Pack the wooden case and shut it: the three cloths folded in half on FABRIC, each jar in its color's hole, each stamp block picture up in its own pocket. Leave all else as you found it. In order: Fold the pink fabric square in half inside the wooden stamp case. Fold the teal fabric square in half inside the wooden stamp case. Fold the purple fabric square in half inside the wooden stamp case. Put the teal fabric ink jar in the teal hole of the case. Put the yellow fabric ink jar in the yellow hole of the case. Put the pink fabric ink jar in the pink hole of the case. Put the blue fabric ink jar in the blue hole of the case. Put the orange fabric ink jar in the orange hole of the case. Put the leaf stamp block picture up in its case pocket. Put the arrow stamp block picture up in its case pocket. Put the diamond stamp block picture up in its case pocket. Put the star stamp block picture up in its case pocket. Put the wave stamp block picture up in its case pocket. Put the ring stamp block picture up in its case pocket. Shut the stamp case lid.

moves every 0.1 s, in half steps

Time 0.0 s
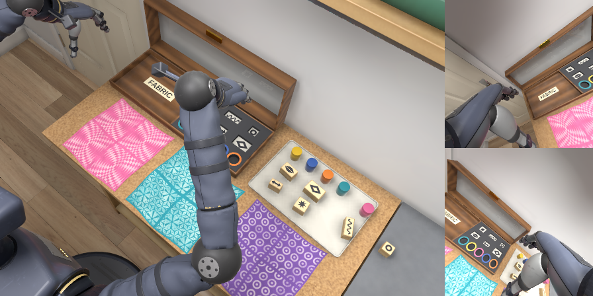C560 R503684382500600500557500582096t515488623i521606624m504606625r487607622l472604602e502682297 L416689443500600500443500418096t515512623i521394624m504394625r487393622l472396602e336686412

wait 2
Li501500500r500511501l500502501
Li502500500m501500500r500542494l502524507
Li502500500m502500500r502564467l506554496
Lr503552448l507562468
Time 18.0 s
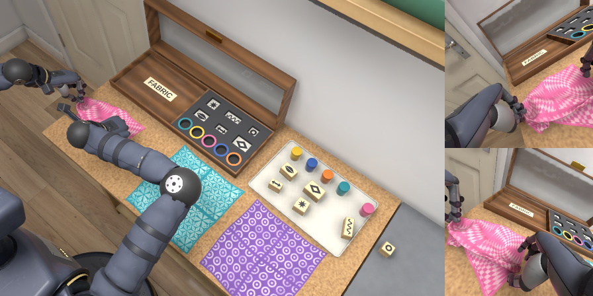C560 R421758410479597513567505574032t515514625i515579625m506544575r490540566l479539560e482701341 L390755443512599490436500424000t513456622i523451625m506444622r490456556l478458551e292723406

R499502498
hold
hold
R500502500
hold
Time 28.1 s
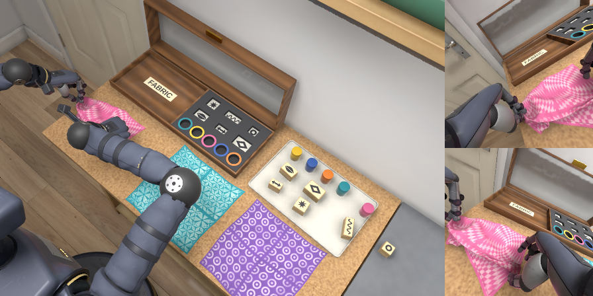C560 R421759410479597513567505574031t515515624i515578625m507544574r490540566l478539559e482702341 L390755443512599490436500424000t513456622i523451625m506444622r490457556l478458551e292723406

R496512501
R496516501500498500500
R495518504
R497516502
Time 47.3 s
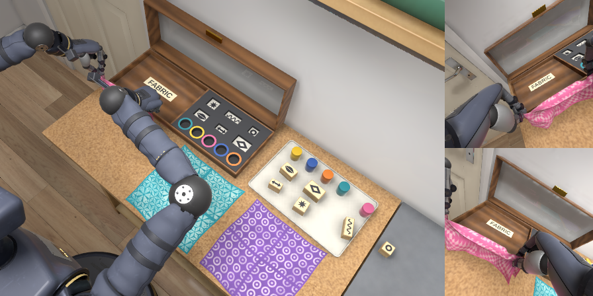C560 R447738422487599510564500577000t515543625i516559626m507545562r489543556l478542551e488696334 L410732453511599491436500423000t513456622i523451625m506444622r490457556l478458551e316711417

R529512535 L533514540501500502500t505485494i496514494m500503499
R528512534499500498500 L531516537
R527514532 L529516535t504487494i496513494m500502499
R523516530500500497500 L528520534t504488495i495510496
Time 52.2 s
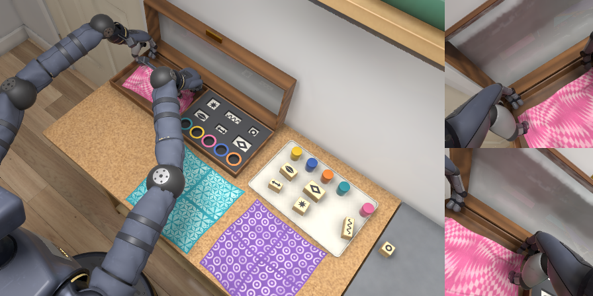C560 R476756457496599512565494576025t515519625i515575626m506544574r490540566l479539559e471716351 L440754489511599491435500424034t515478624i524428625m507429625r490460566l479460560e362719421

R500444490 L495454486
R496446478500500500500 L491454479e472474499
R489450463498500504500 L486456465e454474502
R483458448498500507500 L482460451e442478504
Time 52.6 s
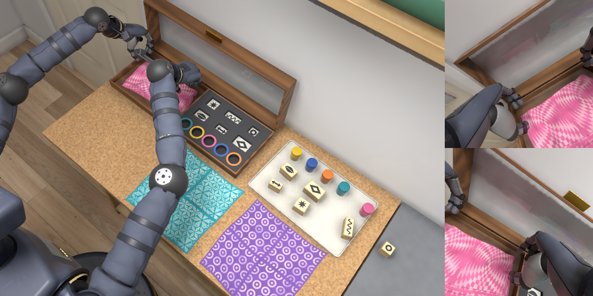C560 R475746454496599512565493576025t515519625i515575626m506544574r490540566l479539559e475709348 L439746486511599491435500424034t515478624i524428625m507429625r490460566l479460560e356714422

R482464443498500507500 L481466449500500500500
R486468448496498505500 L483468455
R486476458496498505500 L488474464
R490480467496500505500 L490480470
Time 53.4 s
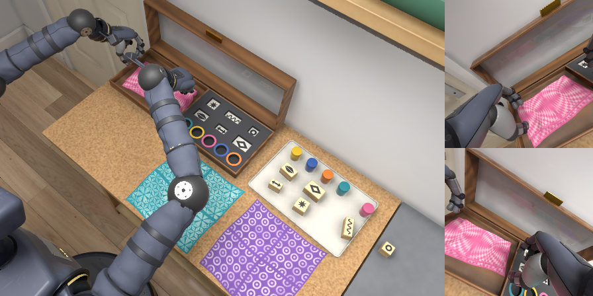C560 R470736437490599510564499576025t515519625i515575626m506544574r490540566l479539559e486703338 L433736472511599491436500424034t515478624i524428625m507429625r490460566l479460560e344710422

L500500500
hold
hold
Lt499504501i499495502m499504498
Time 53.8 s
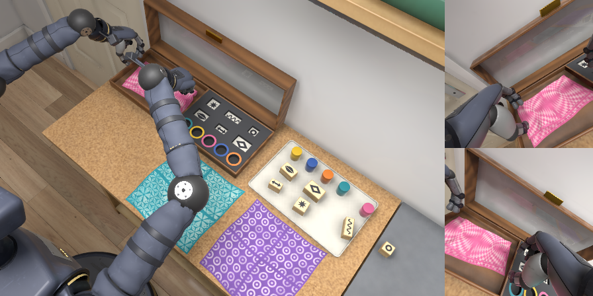C560 R470736437490599509564500576025t515519625i515575626m506544574r490540566l479539559e486703338 L433736472511599491435500424034t515478624i524428625m506429625r490460566l479460560e344710422

Lt499514502i497484503m499517486
Lt500526501i496475501m499527468
Lt500529498i494473497m500522458
R500498500 Lt500521497i494482496m501511468
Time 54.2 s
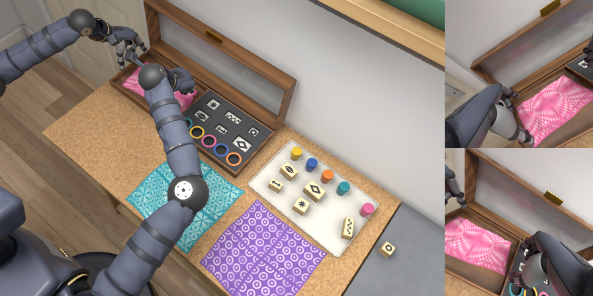C560 R470736437490599509564500576025t515519625i515575626m506544574r490540566l479539559e486703338 L433736472511599491435500424058t515502626i519403627m505455594r490460566l479460560e344710422

Lm501500482
Lt500504499m501500492
Lm500500496
R500500500
Lm500500499
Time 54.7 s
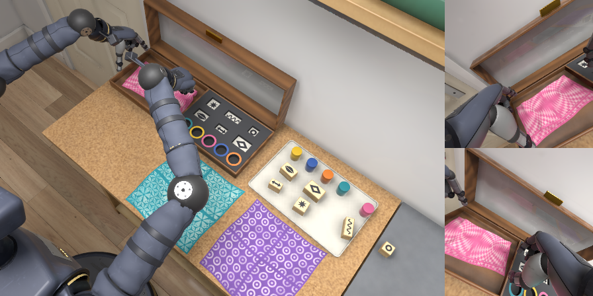C560 R470736438490599509564500576025t515519625i515575626m506544574r490540566l479539559e486702338 L433736472511599491435500424072t515512623i515395624m506457574r490460566l479460560e344710422

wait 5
R501500492t500498500i500502500 L501500492t500493502i500513502
R504500482 L504500482t500489502i500517502
R510500470 L508500471t500489501i500515501
R512502463 L511502462t500489500i500511500
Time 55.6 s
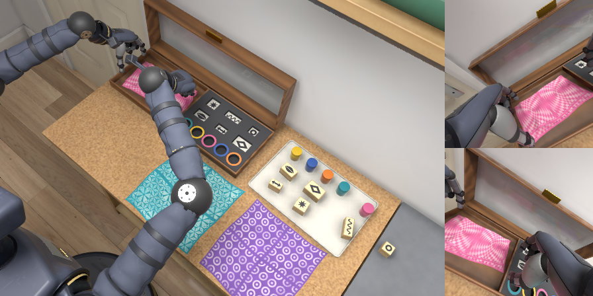C560 R471736434490599509564499576027t515518625i515576626m506544574r490540566l479539559e489702336 L434736468511599491435500424054t515502625i515410626m506457574r490460566l479460560e343710422

R516504452 L515504451t500491499i500511500
R518504441 L518504441t500490500i500511500
R519504430 L519502430t500489500i500504500e490490497
R523504422 L521502421502500499500t500494500e493488498
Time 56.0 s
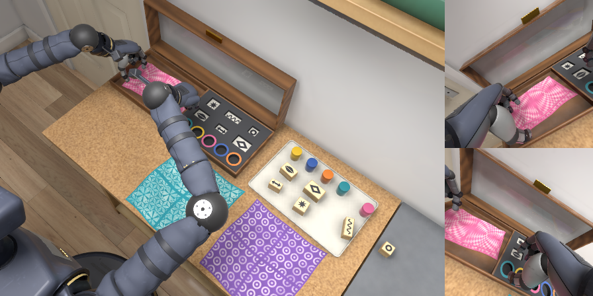C560 R474737424490599510565499576027t515518625i515577626m506544574r490540566l479539559e498702326 L437737458511599491436500424038t515492625i515422626m506457574r490460566l479460560e341709422

R526504415 L523504415t501490499i501512498m500500499r500500499l500500499e500488497
R526504412500498500500 L526506409t500500499i500503500m499500500r500500501l500501500e508488497
R526504409 L528506408t500497500m499500500r500500501
R526504409 L526504409m500500501r500500501
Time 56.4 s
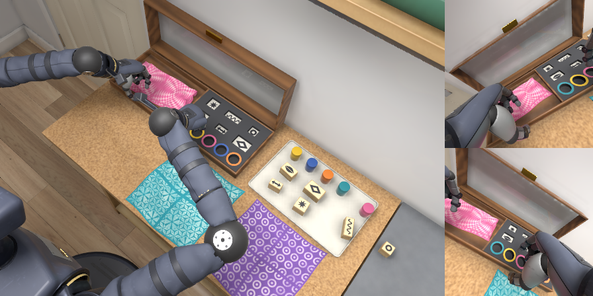C560 R480738404490599510564498577027t515518625i515577626m506544574r490540566l479539559e509703309 L443738438511599492436501423029t515485624i515426625m506457574r490460566l479461559e342707421

R526506409 L525504408
R526506409 L525506408
R526506409 L525506408499500498500
R526504409 L526504409e538480491
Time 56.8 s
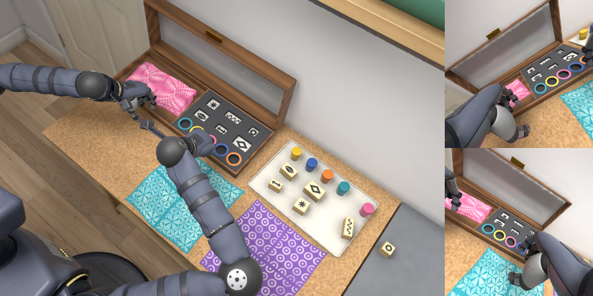C560 R486739384490599510564498577027t515518625i515577626m506544574r490540566l479539559e515706291 L449739418512599492436502423028t515483624i515424626m506457575r490460566l479461560e348705420

R526504409500500500500 L526504409500500500500
R526506409 L525506408
R526510412 L525510411500500500500
R525516418 L524516416
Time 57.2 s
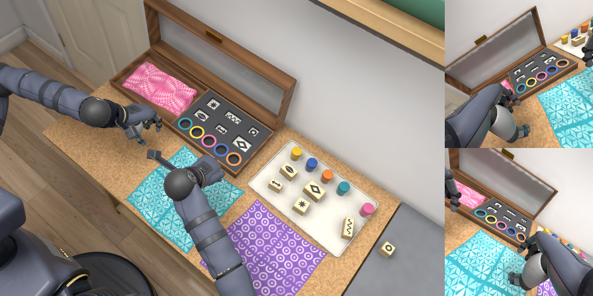C560 R491741367490599511564498577027t515518625i515577626m506544574r490540566l479539559e517712270 L454740401512599492436502423028t515483624i515424626m506457575r490460566l479461560e359701418

R521532431 L522530430
R517546447 L519546445e543504490
R515554461 L514556462
R512556473 L509556473
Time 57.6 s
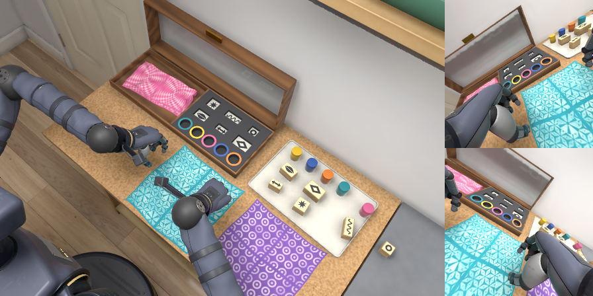C560 R496749353490599511564498577027t515518625i515577626m506544574r490540566l479539559e516719255 L458749386512599493436502423028t515483624i515424626m506457575r490460566l479461560e368701415

R507550482 L507550482
R503544490 L504544489
R500538497 L500538497
R500532500 L500532500
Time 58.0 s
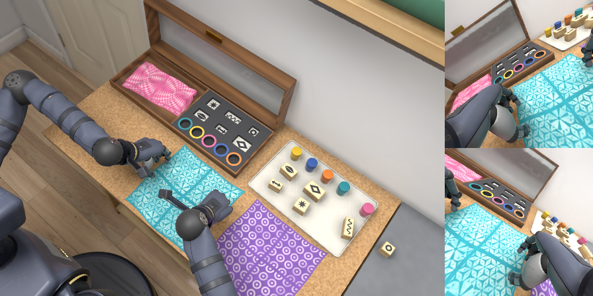C560 R497759350490599510564498577027t515518625i515577626m506544574r490540566l479539559e515722251 L460759384512599492436502423028t515483624i515424626m506457575r490460566l479461560e372706416

R500524500 L498526501
R500518500 L500520500
R500510500 L500510500
hold
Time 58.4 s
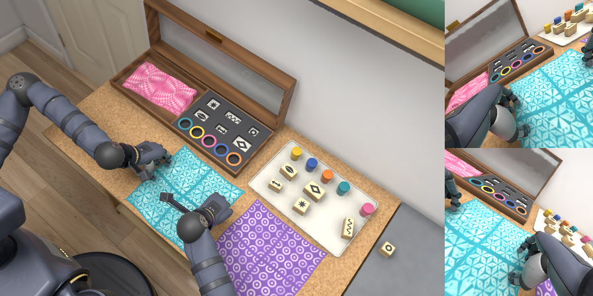C560 R497763350490599510564498577027t515518625i515577626m506544574r490540566l479539559e514723250 L460763384512599492436502423028t515483624i515424626m506457575r490460566l479461560e372709416

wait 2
R500500500 L500500500
R500502500 L500502500
L500506500
L500506500
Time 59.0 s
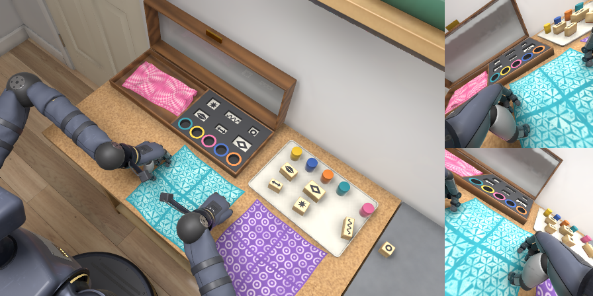C560 R497764350490599510564498577027t515518625i515577626m506544574r490540566l479539559e514724250 L460764384512599492436502423028t515483624i515424626m506457575r490460566l479461560e372709416

R498502501 L502506499
L502508499
hold
R500504500 L500506500
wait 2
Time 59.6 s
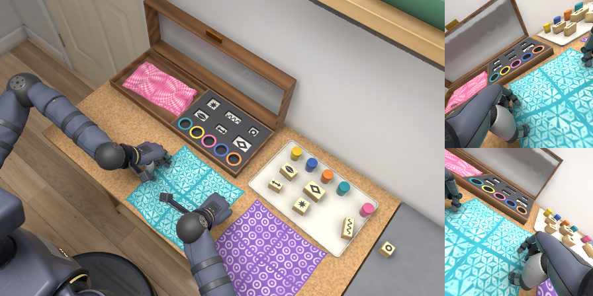C560 R497764350490599510564499577027t515518624i515577626m506544574r490540566l479539559e514724250 L460764384512599492436502423028t515483624i515424626m506457575r490460566l479461560e373709416

Rt501499500
Rt501498500 Lt501500500
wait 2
Rt501504500i500494500 Lt501495500i500506500
hold
Ri500494500 Li500506500
Rt500505500i499494500 Li500506500
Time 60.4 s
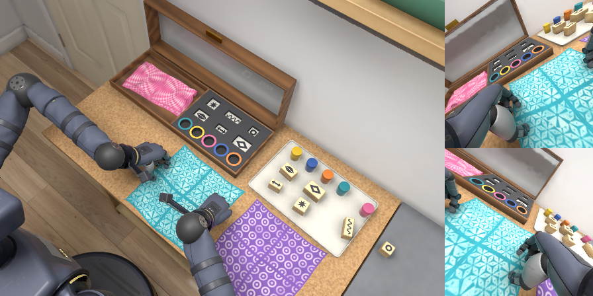C560 R497764350490599510564499577023t515519624i515571626m506544574r490540566l479539559e514724250 L459764383512599492436501423023t514482624i515430626m506457575r490460566l479461560e373710416

Ri499494500 Lt501495500i500506500
Ri500494500 Li500506500
Rt501506500i501493500 Li500506500
Ri501493500 Lt500499500i500506500
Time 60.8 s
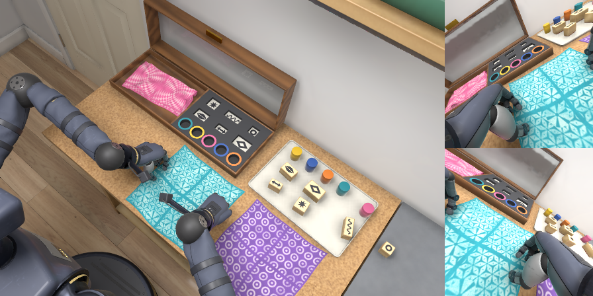C560 R497764350490599510564499577017t515521625i515563626m506544574r490540566l479539559e514724250 L459764383512599492436501423019t514481625i516437626m506457575r490460566l479461560e373709416

Rt501506500i501493500 Li500507500
Rt500507500i500493500 Li501507500
Rt500508500i500493500 L501508502i501507500
Rt500503499i501493499 Li501507499
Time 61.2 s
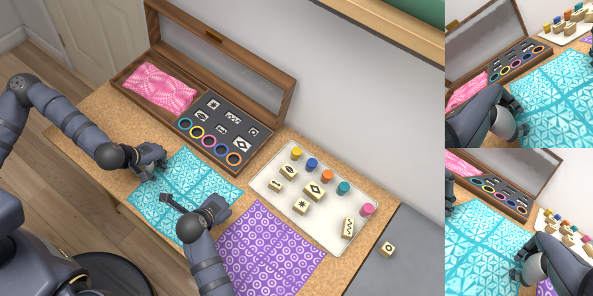C560 R497764350490599510564499577011t515524625i516556626m506544574r490540566l479539559e514724250 L460764384512599492436502423016t514482625i516444626m506457575r490460566l479461560e373710416

Ri501492498 Li501507499
Rt500505499i501496499 L501506502t501497500i501503499
Rt501511498i501494498m500500499r500500499l500500499 Lt501491499i501506498m500500499r500500499l500499499
Rt500505500i500499500m499500500r500500501l500499500 Lt500494500i500502499l500499500
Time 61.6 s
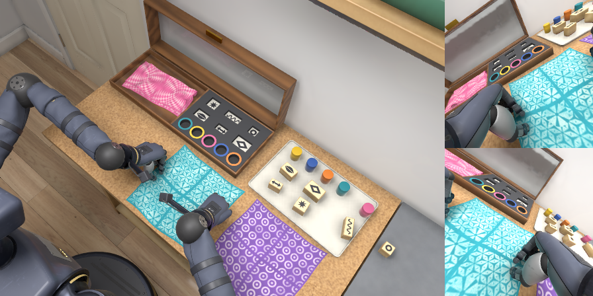C560 R497764350490599510564499577004t515527624i517549625m506544574r490540566l479539559e515724250 L459764384512599492436501423011t514481625i518454624m506457575r490460566l479461559e373710416

Rt500506500i500498500m500500501l500500501 Lt501496500i499500500
Rt500504500r500500501l500500501 Lt501491499i501503499
Rt499505500 Lt500493500i499497501
Rt500507500m500500499 Lt500491500l500501500
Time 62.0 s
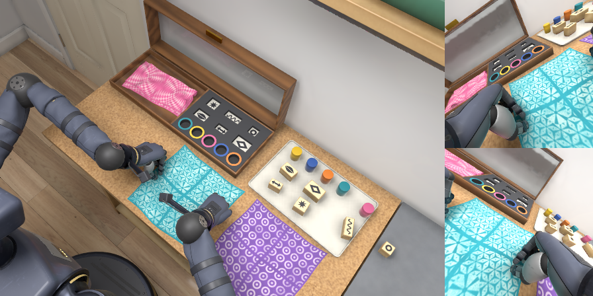C560 R497764350490599510564499577000t515532625i517547624m506544575r490540566l478539560e514724250 L459764383512599492436502423005t515476625i518457623m506457574r490460566l478460559e373710416

Lt500495500i499497501
Rt500504499i500503501 L502508503t501489498i501503499l501500499
R502506503t500509497i500497499m500500499r500500499l501500499 L502508503t501484496i502508496m500500497r500500497l501500497
Rt501514495i502491496m500500497r500500497l501500497 Lt501482495i502511495
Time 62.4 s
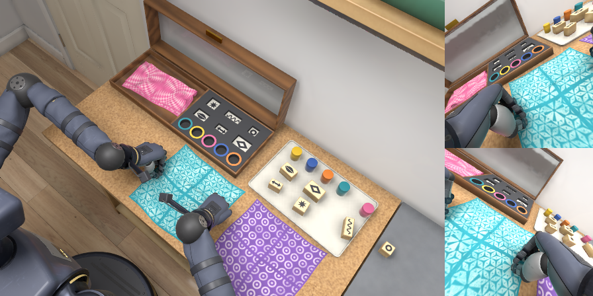C560 R497764350490599510564499577000t515536624i517548624m506544574r490540566l479539560e515724250 L460764384512599492436502423000t516468624i521460622m506457572r490460564l479461558e373710416

Rt501516495i502487495 Lm500500497r500500497l501500497
Rm500500497r500500497l501500497 Li499507497m500500497r500500497l501499497
Rm500500497r500500497l501501497 L501506502m500500497
Rt501516495i501487494m500500497 L498508501i501508496m500500497r500500497l500500498
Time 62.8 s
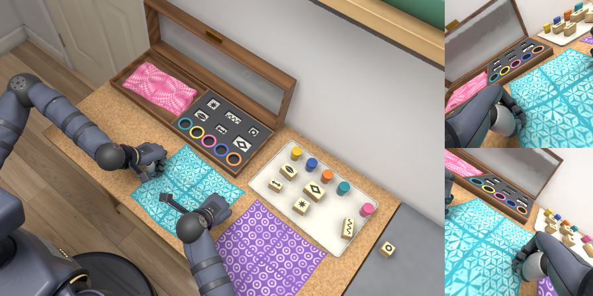C560 R497764350490599510564498577000t515537624i519546624m506544569r490540562l479540556e515724250 L460764384512599492436502423000t514468623i519459622m506457568r490460561l479460554e373710416

R503506500m500500497r500500497l500500498 L498508501t502488497m500500497r500499497l500500498
Rm500500497r500501497l500500498 Lm500500497l500500498
Rm500500497l500500498 Lm500500497r500499498l500499498
R503506500m500500497r500501497l500501498 L500510503m500500497r500499498
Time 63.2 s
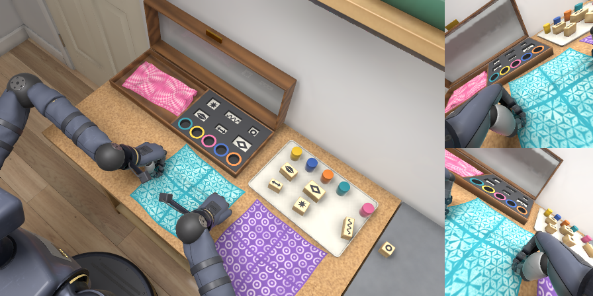C560 R497764350490599511564498577000t515537624i517547624m506544566r490541559l479540553e515724250 L460764383512599492436502423000t514467623i519459622m506456565r490459558l479460552e373710416

Rm500500497l500501498 Lm500499498
Rm500501498r500501498 Lr499499499l500499499
Rl500501499 Lm500499499r499499499
Rm500501499r500501499
Rr500501499 L500508503r500498499
Rr500502499
R503504500
hold
R503506500 L500510503
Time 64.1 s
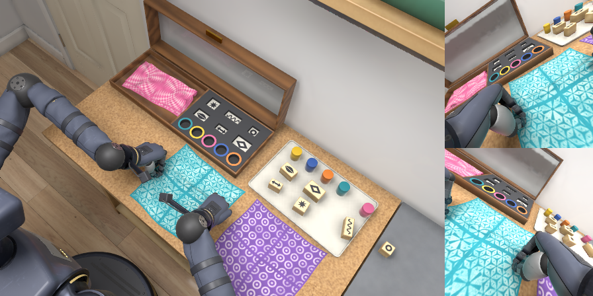C560 R497764350490599511564498577000t515538624i517547624m506545563r490543556l478542551e515724250 L460764383512599492436502423000t514467624i519459622m506455563r490457556l478458551e373710416

hold
hold
Rt502516495 L500508503
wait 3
L500510503
hold
hold
Rt501513495i502490495m500500501r499500501 Lt502491497i500505497m500500501r500501501
Rt501499499i500505501m500499505r499499502l500500502 Lt501501500i498489503m500501505r500502503l501501503
Rt500484500i498524502m500499509r500498505l501497505 Lt501512501i497474504m500502508r500503508l501502507
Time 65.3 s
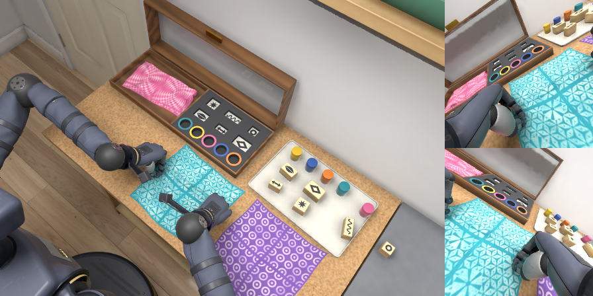C560 R497764350490599511564498577000t515538624i517548624m506545564r490543557l478542552e514724250 L460764383512599492436502423000t514467623i518457623m506456564r490458557l478459552e373710416

Rt500478500i498528501m500501508r500497508l501498505 Lt501516501i497466503m500500506r500501505l500501505
R501504502t500476500i498525500m500500506l500499503 Lt500519501m500500504r500501503l500501503
Rt499479500i498521499m500499504r500499505l500500502 Lt500519501i499479500m500500502r500500502l500500502
Rt499483500i499514499m500499502l500500502 Lt500518501i499485500m500500502
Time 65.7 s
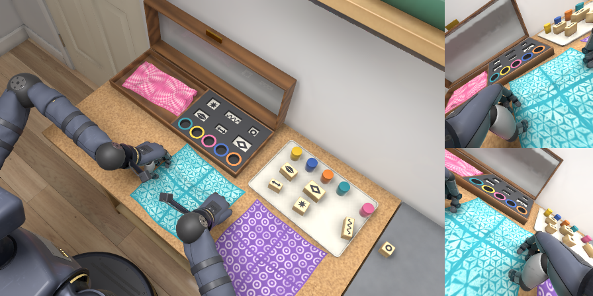C560 R497764351490599511564498577025t516519623i515576625m506544573r490540564l478539557e515724250 L460764384512599492436502423020t516476623i515426625m506457571r490460563l479461557e373710417

Rt499486500i499509499 Lt499518500i499490499m500500503r500500502l500500502
Ri500501500l501500502 Lt499516501i500498500r500500502
Rt499493500i500495501 Lt499514500i500503500m500500502r500500502
R499502498i501494501 Li500505501
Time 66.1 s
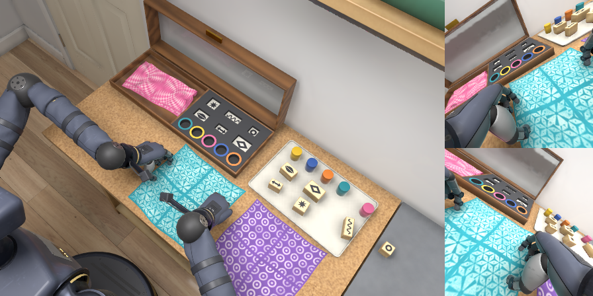C560 R497764351490599510564499577037t516511623i515582625m506544574r490540566l479539559e515724250 L460764384512599492436502423032t516485624i515419625m506457574r490460565l478461559e373710417

Rt498497501 L498508497t498511500l501500501
Rt499503501i500496500 L498506497t498507501i500501500
Rt500512500i500492499m500500497r500501498l500500498 Lt499495501i501506499m500500499r500500499l500500499
Rt501517498i501487498r500500497 L498506497t500487499i501511498m500500497r500500497l500500497
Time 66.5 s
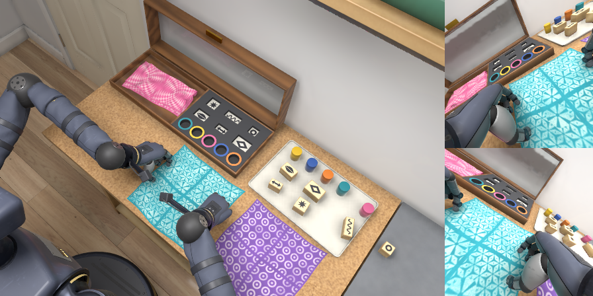C560 R497764350490599510564499577033t515511624i515575625m506544573r490540566l479539559e515724250 L460764384512599492436502423033t515488624i515423625m506456574r490460566l479461560e373710416

Rt501518498i502488498m500500497l501500497 Lt500484499i501514498
Rt500499500i500506501m500500502r500500502l500500502 Lt501484498i501511498m500500497r500500497l501499497
Rt499491502r500500502l500500502 Lt499503501i499491502m500500502r500500502l500500502
Rt498488502r500500502 Lt499508501r500500502l500501503
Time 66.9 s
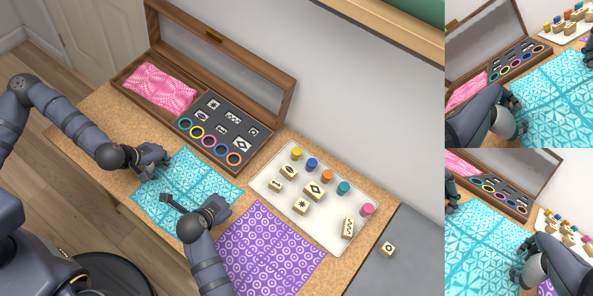C560 R497764350490599510564498577021t516522623i516574625m506544573r490540565l479539559e514724250 L460764384512599492436502423015t516476623i516434624m506457571r490460563l479460556e373710416

Rt499490501i499504500m500500501r500500501l500500501 Lt499511502
R500504500t499491501m500500501 Lt499511501i500496500r500500502
Rt499491500 Lt498511501i500497500m500500501r500500501
Lt498511501
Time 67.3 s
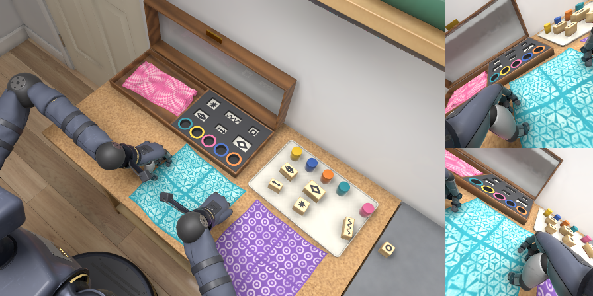C560 R497764351490599510564498577028t515517624i515577625m506544574r490540566l478539559e515724250 L460764384512599492436502423026t516481624i515423626m506457574r490460566l479461560e373710416

Rt499493500
Lt498510500
hold
Lt498509500
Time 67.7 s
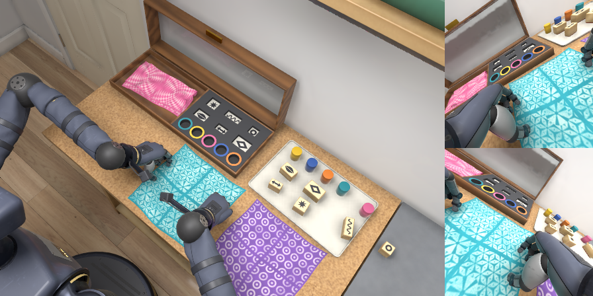C560 R497764351490599510564498577030t515515624i515577625m506544574r490540566l478539560e515724251 L460764384512599492436502423030t515484625i515422626m506457574r490460566l479461560e373710416

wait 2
Rt498496501 Lt498506500
R498506497497500502500 L498510497498500504500
R498508497494500502500 Lt498505500
R498508497494500502500 L498510497495502504500
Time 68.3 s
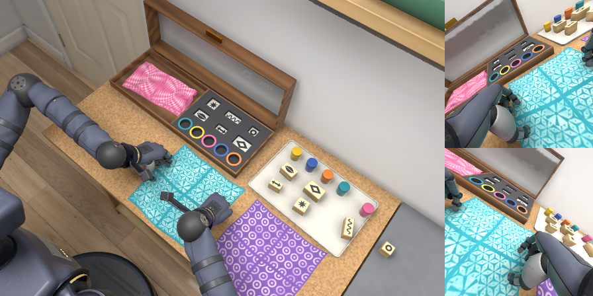C560 R497764350489599508564501577029t515517625i515578625m506544574r490540566l478539560e515723251 L460764384511599491436500423031t515485624i515422626m506457574r490460566l479461560e373710416

hold
R500508497 L496512498t499503500i500502499
Ri500499501 L499512498500500503500t500498500
R500510497i500498501 Lt500497500i500503500
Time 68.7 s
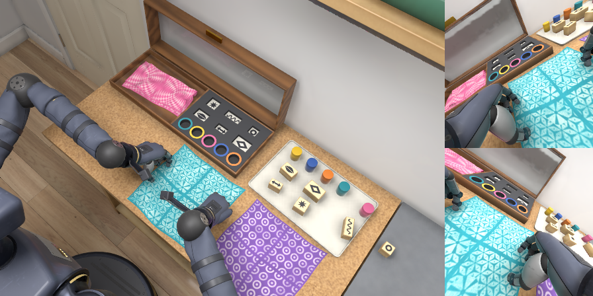C560 R497764350489599508564501577030t515515625i515578625m506544574r490540566l478539560e515723251 L459764384510599490436499423035t514488624i515421625m506457574r490460566l479461560e372710417

Rt499496499 Lt501496500i500504500
Rt499497499
Lt501495500i500505500
R500510500t500501500 Li500506500
